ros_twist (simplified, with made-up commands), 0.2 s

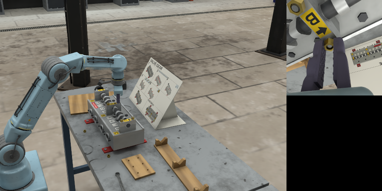R 609 93 185, -1 0 -100, 34 94 0, 12. Base. Camera 83 -1295 922, 39 81 -43, 90 -43 1

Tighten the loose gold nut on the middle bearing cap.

twist: {linear: {x: 0.013, y: -0.008, z: -0.001}, angular: {x: 0.01, y: 0.00, z: -2.04}}
gripper: {position: 0.000}
cmd_vel: {linear: {x: 0.000, y: 0.000}, angular: {z: 0.00}}
